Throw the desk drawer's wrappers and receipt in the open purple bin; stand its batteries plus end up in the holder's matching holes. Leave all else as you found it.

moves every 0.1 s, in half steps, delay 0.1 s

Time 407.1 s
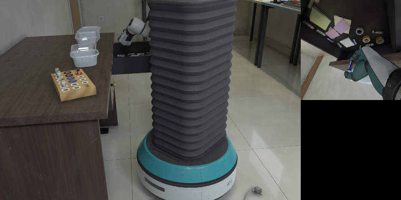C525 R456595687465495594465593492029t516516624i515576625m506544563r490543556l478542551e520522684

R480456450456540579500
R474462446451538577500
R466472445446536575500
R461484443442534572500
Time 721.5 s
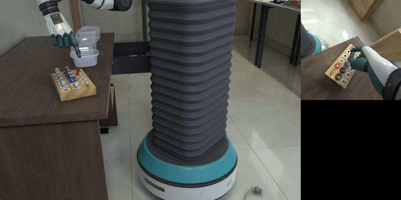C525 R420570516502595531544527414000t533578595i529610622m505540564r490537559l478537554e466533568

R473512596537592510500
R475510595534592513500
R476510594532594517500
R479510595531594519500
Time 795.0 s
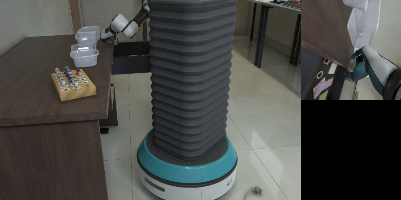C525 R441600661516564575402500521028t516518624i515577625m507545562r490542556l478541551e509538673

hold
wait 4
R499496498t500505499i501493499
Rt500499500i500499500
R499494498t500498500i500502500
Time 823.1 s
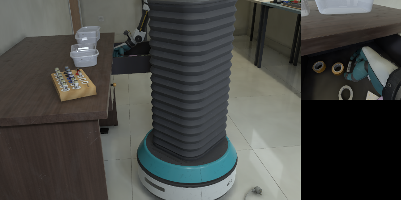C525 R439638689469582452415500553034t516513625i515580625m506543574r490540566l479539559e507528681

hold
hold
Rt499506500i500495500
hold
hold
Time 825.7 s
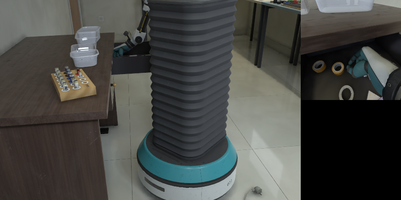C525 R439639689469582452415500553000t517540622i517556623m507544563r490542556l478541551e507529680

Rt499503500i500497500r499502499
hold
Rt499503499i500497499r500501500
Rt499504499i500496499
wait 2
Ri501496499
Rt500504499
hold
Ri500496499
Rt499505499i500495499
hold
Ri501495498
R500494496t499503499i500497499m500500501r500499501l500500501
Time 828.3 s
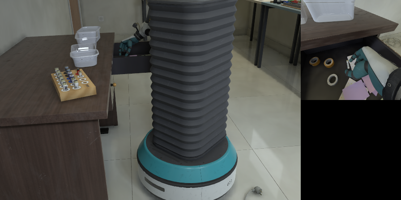C525 R453629700469582452415500553017t515524625i516569626m507543574r490540566l479539560e513518688

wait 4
Ri499501500
Rt518509499i499511500m499500505r500500502
Rt541526491i501534496m498515536r499501521l500499507
Rt549545476i506558483m495560550r496531550l495510532
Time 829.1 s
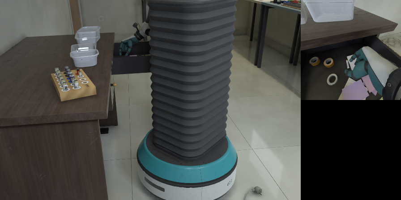C525 R453629700469582452415500553016t527529625i515577626m506543579r490540568l479539560e513518688

Rt531557461i510557474m498603521r493584541l486547543
Rt501555458i509535478m500587493r493600506l478574521
Rt487536472i506514487r497565485l485569492
Rt493514488i503504496l492533485
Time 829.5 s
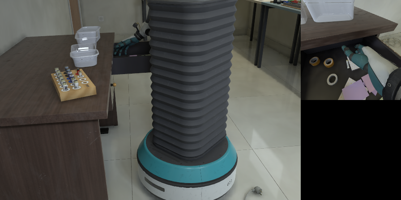C525 R453629700469582452415500553029t563599577i525640600m504646609r482637606l459609597e513518688

Rt494501501i502497503m500491507r501499500l498509493
Rt494492511i502488512m500446519r502467516l501490507
Rt488485516i502476518m501403494r505417505l511452514
Rt480481515i502479514m501411451r506407462l519424487
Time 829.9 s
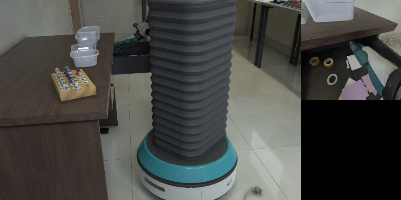C525 R453629700469582452415500553010t555597583i528633608m504610626r484616617l458610596e513518688

Rt481486508i501488507m500453440r505441438l517438459
Ri500491504r502484453l513474453
Rt494497501i500493503
Rt499498500m500500496
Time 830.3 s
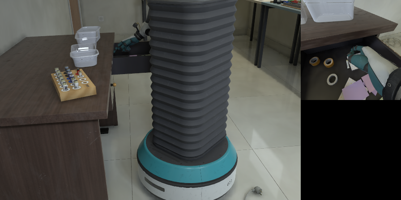C525 R453629700469582452415500553000t534580594i529612620m505540566r490537560l478538557e513518688

R502494499502498499500t500498500i500498501
R509498505512486497500t500498500l500500499
R517502512526470495500t500499500
R517504519543450498500t499499500
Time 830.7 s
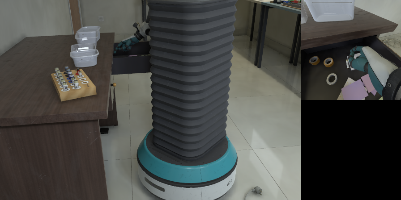C525 R455629702475586455411498545000t533578594i529610621m505540564r490537559l478538555e513518688

R513500520555434500500
R510494522561420503500
R507490521561414503500
R504490518555416506500
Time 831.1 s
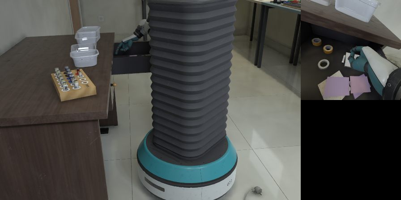C525 R457630707489597479401489501000t533578594i529610621m505540564r490537559l478538554e512518688

R499490513548420505500
R494490511541430503500
R493492508533444500500
R491494504524460500500
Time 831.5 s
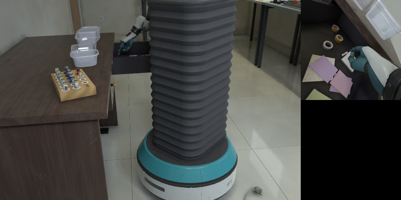C525 R457630712490599505414494450000t533578594i529610621m505540564r490537559l478538554e509517688

R492494501515474500500
R495494498507486501500
hold
R500494496
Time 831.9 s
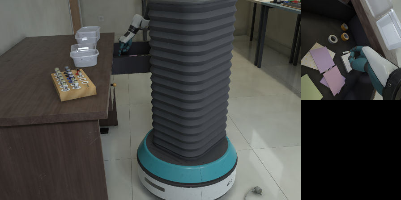C525 R456630713488598513423500436000t533578594i529610621m505540564r490537559l478538554e508518688

hold
hold
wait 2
R506502493493516510500
R508510490489530518500
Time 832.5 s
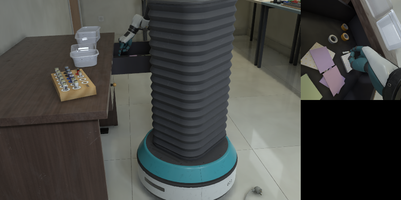C525 R456630712486598511420495441000t533578594i529610621m505540564r490537559l478538554e508518688

R512520488490528516500
R509526487
R505528491
R502526495
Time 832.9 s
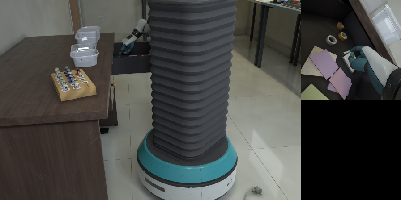C525 R457636711481598509415489448000t533578594i529610621m505540564r490537559l478538554e511527682

R504518498500500500500
R503512497
R502504490
R501500482
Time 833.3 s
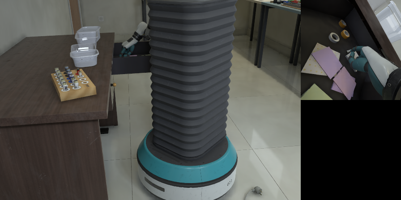C525 R458639711481598508415488449000t533578594i529612620m505540564r490537559l478538554e509534677

R498498477
R497498475i500497502
R497500475i500496502
R500500480
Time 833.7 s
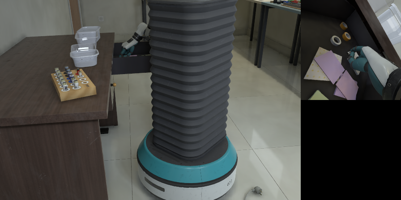C525 R457639707481598508415487448000t533578594i529612621m505540564r490537559l478538554e512530680

R499494487
R500484496
R498474496
R500468496i500501499
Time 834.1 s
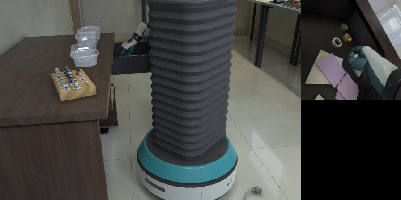C525 R457638706481598509415488448000t533578594i529608622m505540564r490537559l478538554e512526682

R500464496
R500462496
R500474496
R500484496
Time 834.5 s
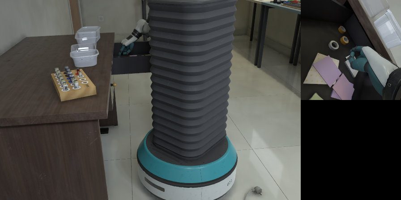C525 R457632706481598509415488448000t533578594i529609621m505540564r490537559l478538554e512518688

hold
hold
hold
R505496496495514502500
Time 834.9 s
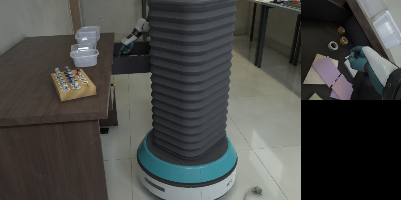C525 R457632706481598509415488448000t533578594i529609621m505540564r490537559l478538554e512517688

R508498494489528505500
R514500492484544507500
R517500488480552509500
R517502488480550509500
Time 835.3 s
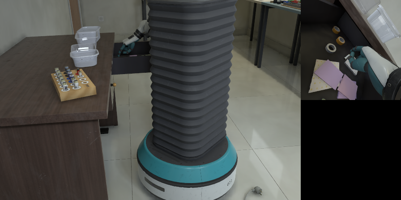C525 R459633705478598504406480473000t533578594i529610621m505540564r490537559l478538554e515517688

R517502490483544506500
R514502492488534503500
R510500493492522501500
hold
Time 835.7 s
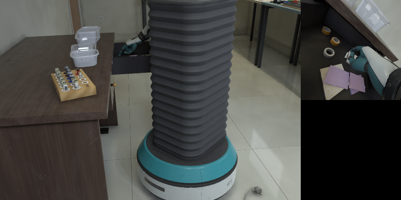C525 R462634703476597500403476498000t533578594i529610621m505540564r490537559l478538554e516517688

R501496497500504500500
hold
hold
hold
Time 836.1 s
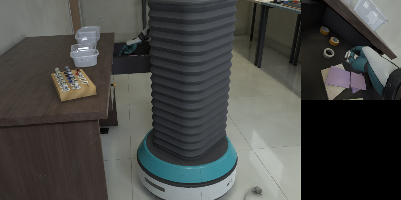C525 R462634703476597500403476500000t533578594i529610621m505540564r490537559l478538554e516517688

R500496496
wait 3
R497510497
R494524496
R495530498
R499524498500500500500
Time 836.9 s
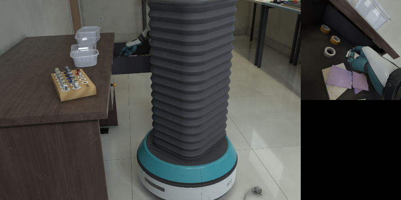C525 R461639703476597500403476500000t533578594i529610621m505540564r490537559l478538554e517522685

R500518500
R501514497
R500506491500500500500
R500500485i500499501
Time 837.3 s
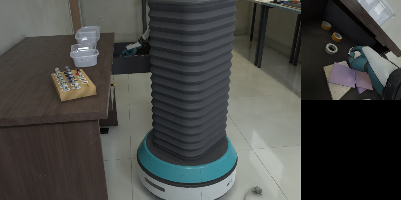C525 R461641703475597500403475500000t533578594i529612620m505540564r490537559l478538554e518527681

R498498477
R497500475
R497500475i500497501
R498500481i499497501
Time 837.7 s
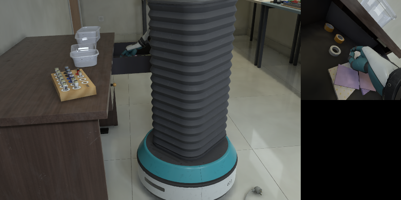C525 R461642699475597500403475500000t533578594i529611621m505540564r490537559l478538554e518526682

R499492487i499497501
R499484494i500499500
R501476497i500501500
R501470497
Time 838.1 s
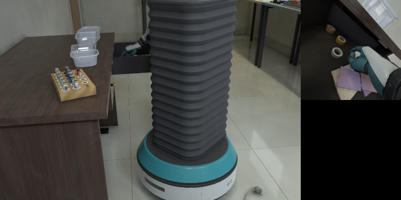C525 R461640698476597500403476500000t533578594i529609622m505540564r490537559l478538554e517524684

R501466497
R498464496
R501474497
hold
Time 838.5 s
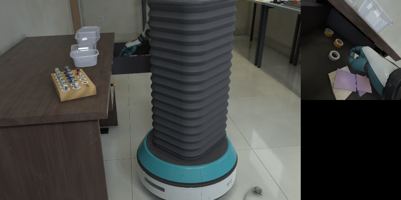C525 R461635698476597500403476500000t533578594i529610622m505540564r490537559l478538554e516517688

R501494497
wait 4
R497496499
hold
hold
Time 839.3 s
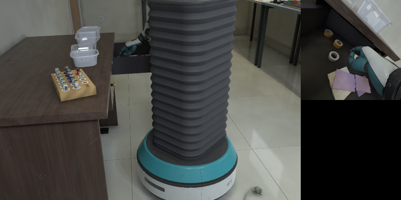C525 R461634698476597500403476500000t533578594i529610622m505540564r490537559l478538554e516517688

hold
R500492511
R501490522501500502500
R503490525
R504494518500500500500
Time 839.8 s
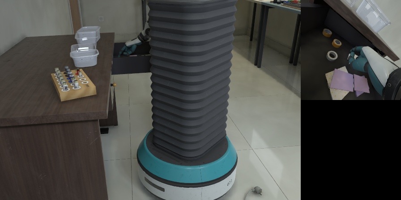C525 R461634701475597500403475500000t533578594i529610622m505540564r490537559l478538554e516517688

hold
hold
hold
hold
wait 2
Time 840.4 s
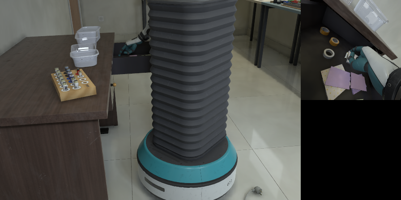C525 R461634703476597500403476500000t533578594i529610622m505540564r490537559l478538554e516517688

hold
R499510498
R497524499
R498530501
R501526502
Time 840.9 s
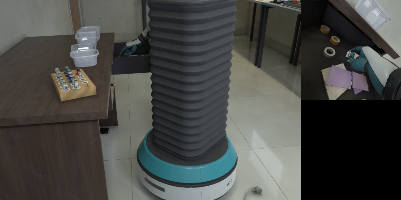C525 R461638703476597500403476500000t533578594i529610622m505540564r490537559l478538554e517523684

R500520500
R501516497
hold
R500502496501500497500
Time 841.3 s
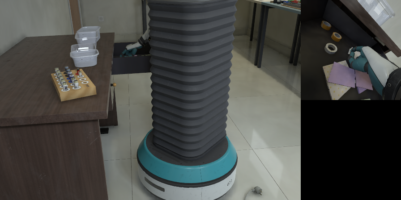C525 R461641704475597500403475500000t533578594i528612621m505540564r490537559l478538554e518528680

hold
hold
Ri501497501
hold
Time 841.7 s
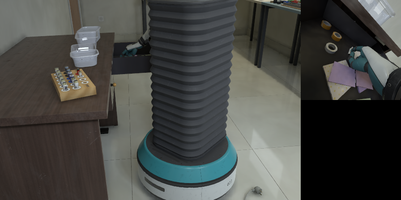C525 R461642704475597500403475500000t533578594i528612620m505540564r490537559l478538554e518528681

Ri501496501
Ri501495501
Ri501495502
hold
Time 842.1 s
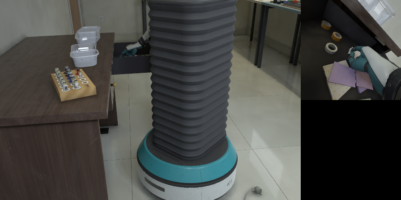C525 R461642704475597500403475500000t533578594i529612620m505540564r490537559l478538554e517528681

R500498496501500497500
Ri500494502
R499498492
R499498487i500494502
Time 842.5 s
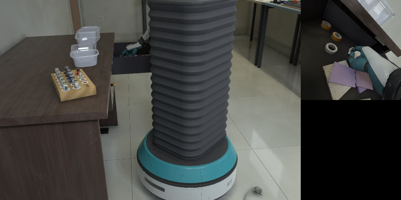C525 R461641703475597500403475500000t533578594i528611621m505540564r490537559l478538554e517528681

R500498485
R499498483i501494502
R500498485
R500500485
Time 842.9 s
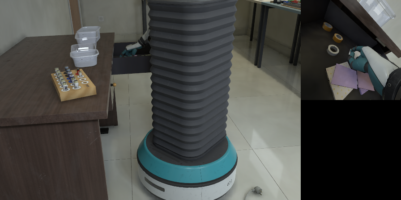C525 R461641701475597500403475500000t533578594i530610621m505540564r490537559l478538554e518526682

R501500487i499494503
R501500488
R500498491
hold
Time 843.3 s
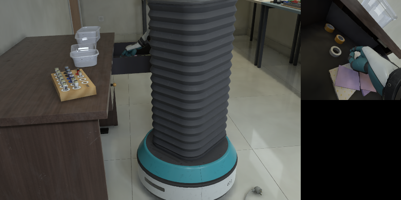C525 R461641699475597500403475500000t533578594i530609622m505540564r490537559l478538554e518526682

R501498497i498496501
Ri499502499
Ri500505498
hold
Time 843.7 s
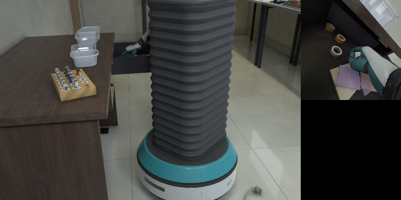C525 R461642699476597500403476500000t533578594i529608622m505540564r490537559l478538554e517526682

R498494496
R498488496
R499482498
R502478504
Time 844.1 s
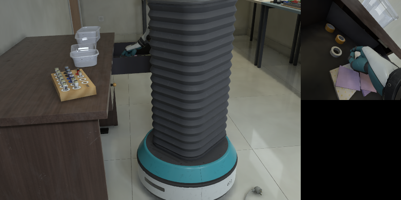C525 R461641699476597500403476500000t533578594i529609622m505540564r490537559l478538554e517524683

R502480510
R502486519
R501494522
R499500513
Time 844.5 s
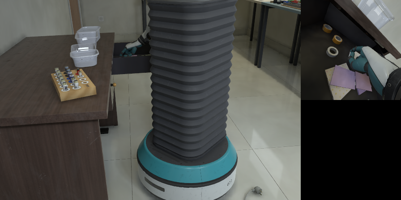C525 R461639703476597500403476500000t533578594i529609622m505540564r490537559l478538554e517523684

R500502504
hold
hold
R501496497
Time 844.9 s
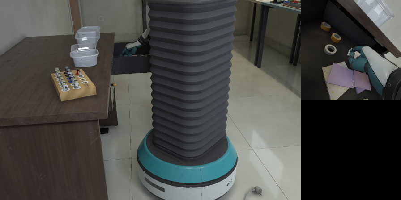C525 R461640704476597500403476500000t533578594i529609622m505540564r490537559l478538554e517524683

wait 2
R501500497
R502506499
R502508499
hold
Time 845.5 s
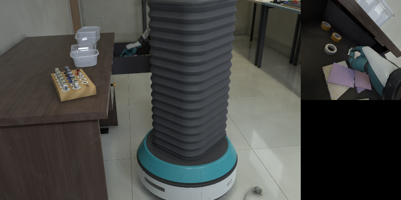C525 R462641704476597500403476500000t533578594i529610621m505540564r490537559l478538554e517527682

R499500494
R500498489
R499494478i500498501
R496486462i500497501
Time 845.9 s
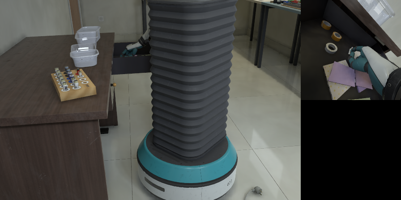C525 R462641703476597500403476500000t533578594i529612621m505540564r490537559l478538554e518526682

R495478460
R498470472
R502464499i501500500
R501462522i500501500
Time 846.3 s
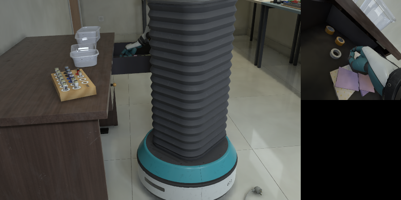C525 R461637698476597500403476500000t533578594i529609622m505540564r490537559l478538554e516519687

R503470536
R501480537
R502488528
hold
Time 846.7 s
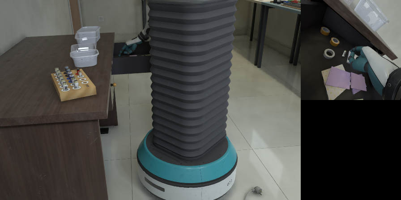C525 R462633705476597500403476500000t533578594i528610622m505540564r490537559l478538554e516516688

R500494500
hold
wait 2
R494498492
R487502486
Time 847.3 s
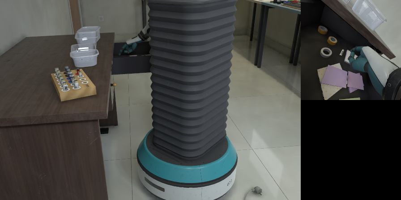C525 R462633705476597500403476500000t533578594i528610622m505540564r490537559l478538554e516516688

R473510475
R465516472
R465522470
R474526477
